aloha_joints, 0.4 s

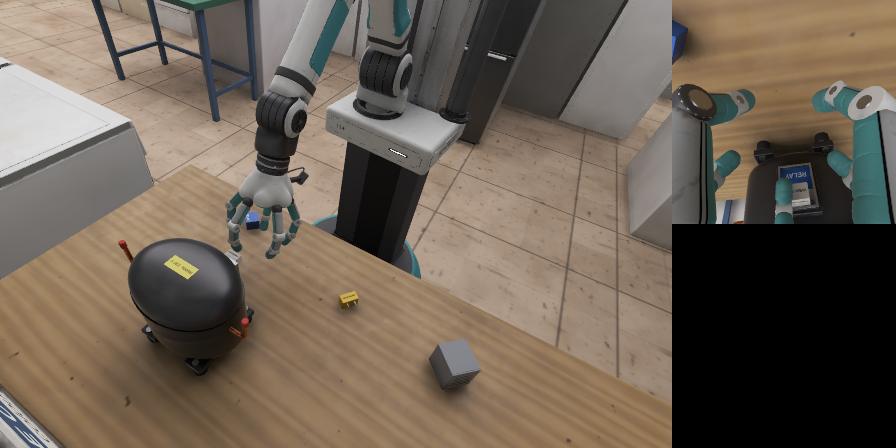R joints -4 17 120 2 23 -29, 588 44 92, 33 4 -94, 80 52 30, 90, tips 0 -53 147, 50 -16 146, 31 43 147, -31 43 147, -50 -16 147. Torso joints 608. Base. Camera 925 414 635, -61 -35 -71, -58 81 9
[-0.076, 0.301, 2.098, 0.030, 0.399, -0.504, 0.57, 0.000, -0.053, 0.147, 0.050, -0.016, 0.146, 0.031, 0.043, 0.147, -0.031, 0.043, 0.147, -0.050, -0.016, 0.147, 0.608, 0.000, 0.000, 0.000]

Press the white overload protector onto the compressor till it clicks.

[-0.087, 0.327, 2.068, 0.017, 0.403, -0.629, 0.63, 0.000, -0.059, 0.147, 0.056, -0.018, 0.146, 0.035, 0.047, 0.147, -0.035, 0.048, 0.147, -0.057, -0.018, 0.147, 0.608, 0.000, 0.000, 0.000]
